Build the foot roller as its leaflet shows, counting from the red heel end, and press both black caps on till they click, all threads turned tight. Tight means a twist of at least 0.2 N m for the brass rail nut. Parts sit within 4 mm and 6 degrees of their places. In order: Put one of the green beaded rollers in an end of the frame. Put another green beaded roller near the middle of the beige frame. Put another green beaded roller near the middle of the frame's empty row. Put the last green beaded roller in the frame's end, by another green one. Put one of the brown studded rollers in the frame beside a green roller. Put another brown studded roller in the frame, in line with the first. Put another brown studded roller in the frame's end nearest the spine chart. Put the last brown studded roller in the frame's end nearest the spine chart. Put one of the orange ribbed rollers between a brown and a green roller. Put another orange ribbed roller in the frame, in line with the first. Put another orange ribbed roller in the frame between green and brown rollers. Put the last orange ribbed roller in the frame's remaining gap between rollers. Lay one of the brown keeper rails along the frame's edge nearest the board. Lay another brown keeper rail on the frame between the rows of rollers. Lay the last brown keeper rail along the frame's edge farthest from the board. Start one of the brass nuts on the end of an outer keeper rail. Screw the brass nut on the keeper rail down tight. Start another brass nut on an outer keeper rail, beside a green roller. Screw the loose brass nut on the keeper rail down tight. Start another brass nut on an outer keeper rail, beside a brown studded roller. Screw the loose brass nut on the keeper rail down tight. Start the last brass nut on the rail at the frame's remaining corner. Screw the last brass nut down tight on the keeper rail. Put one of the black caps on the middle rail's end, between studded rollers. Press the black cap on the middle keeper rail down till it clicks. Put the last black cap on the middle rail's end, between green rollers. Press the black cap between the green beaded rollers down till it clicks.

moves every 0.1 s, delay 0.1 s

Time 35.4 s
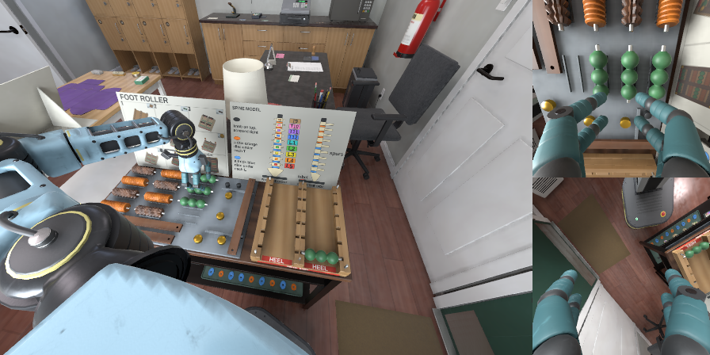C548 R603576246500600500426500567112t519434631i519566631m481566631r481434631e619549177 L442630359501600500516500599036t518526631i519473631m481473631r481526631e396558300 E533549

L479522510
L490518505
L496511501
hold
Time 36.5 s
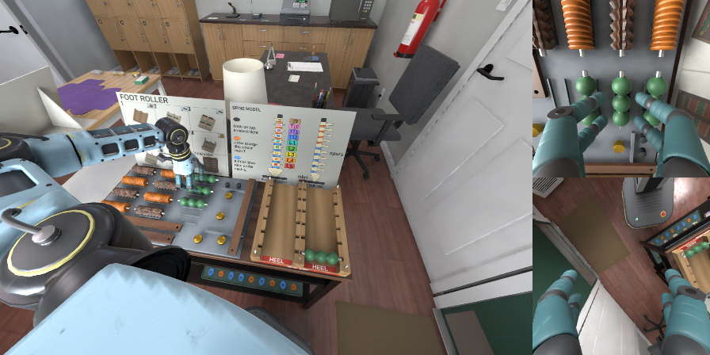C548 R603576246500600500426500567112t519434631i519566631m481566631r481434631e619549176 L437637362500600500516500599036t518526631i519473631m481473631r481526631e397558301 E533549

hold
hold
L503510499
L506521498
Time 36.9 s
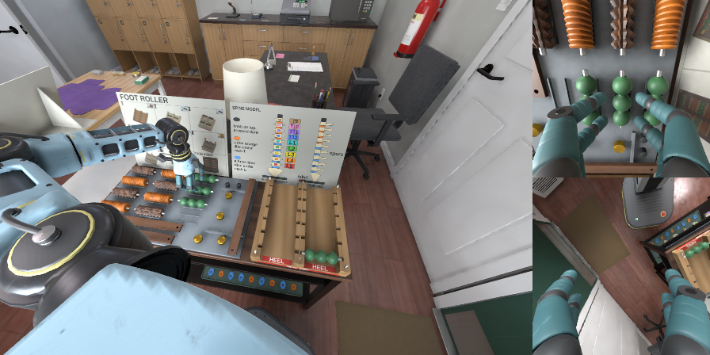C548 R603576246500600500426500567112t519434631i519566631m481566631r481434631e619549177 L437638362500600500516500599036t518526631i519473631m481473631r481526631e397558301 E533549

L506524498
L504520499
L501513499
L500507499
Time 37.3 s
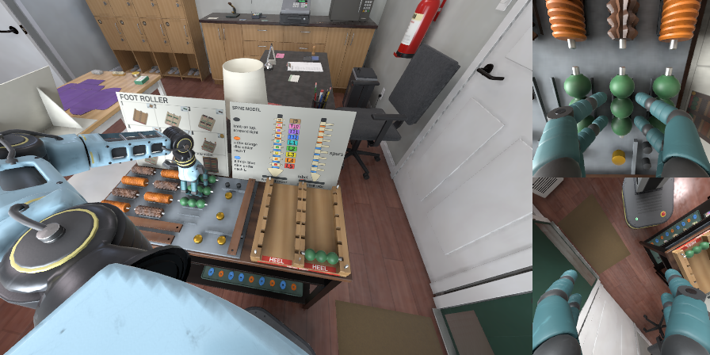C548 R603576246500600500426500567112t519434631i519566631m481566631r481434631e619549176 L439646361500600500516500599036t518526631i519473631m481473631r481526631e399559304 E533549

hold
hold
hold
Lt500495500i500505500m500505500r500494500
hold
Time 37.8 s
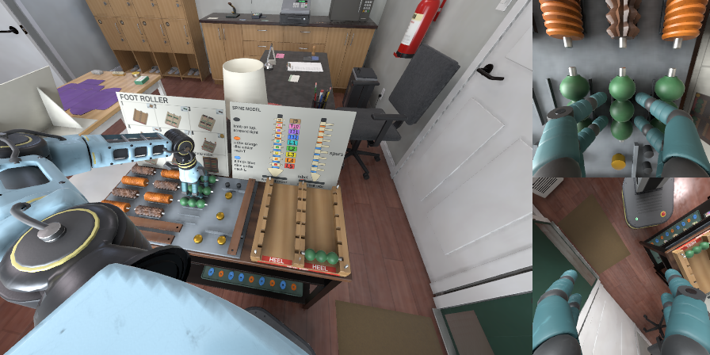C548 R603576246500600500426500567112t519434631i519566631m481566631r481434631e619549176 L439647362500600500516500599035t518525631i519474631m481474631r481526631e399559305 E533549

Lt500495500m500505500
Lt500495500i500504500m500505500r500494500
Lt500495500i500504500m500505500r500494500
Lt500495500i500504500m500505500r500494500
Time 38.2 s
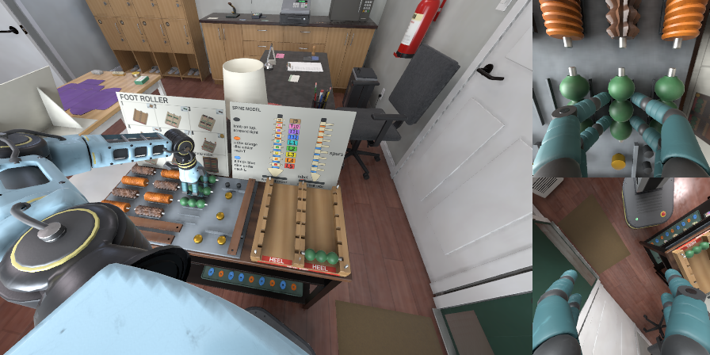C548 R603576246500600500426500567112t519434631i519566631m481566631r481434631e619549176 L439646362500600500516500599023t518519631i519480631m481480631r481519632e399559305 E533549

Lt500500499i500504500m500499500r500500499
L500498499t500497499i500504499m500505499r500494498
L500489499t500492497i500510496m500511496r500488495
L501477499t500489496i500513495m500515494r500484494
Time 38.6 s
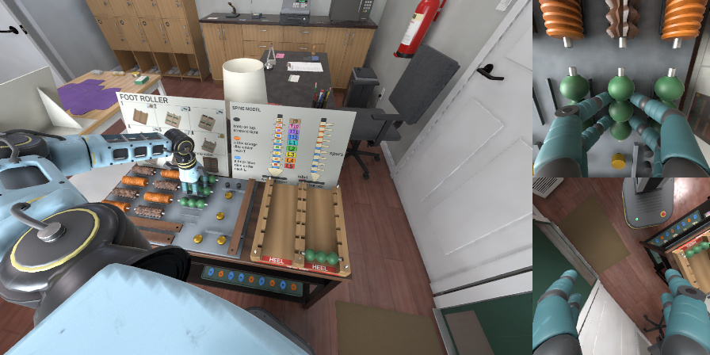C548 R603576246500600500426500567112t519434631i519566631m481566631r481434631e619549176 L439645362500600501516500599020t518517631i519481631m481481631r481517631e399559304 E533549

L506461497t500491497i500513495
L514452495t500491497i500514495m500515495r500485495
L531458491t500490497i500515494m500516494r500484494
L547471487
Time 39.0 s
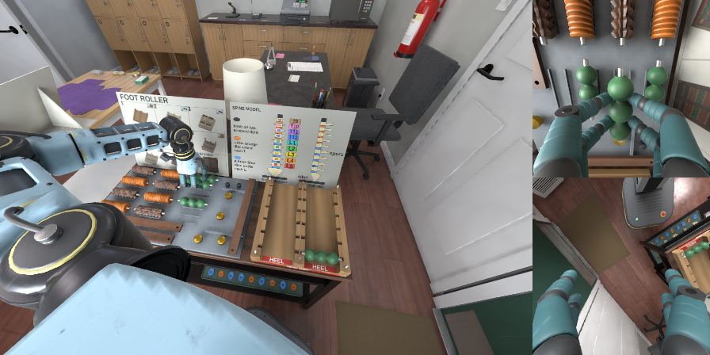C548 R603576246500600500426500567112t519434631i519566631m481566631r481434631e619549177 L445631360500600501516499599018t518516630i519482630m481482631r481517631e398558302 E533549

L560485484
L565493483
L566498482
L565499481
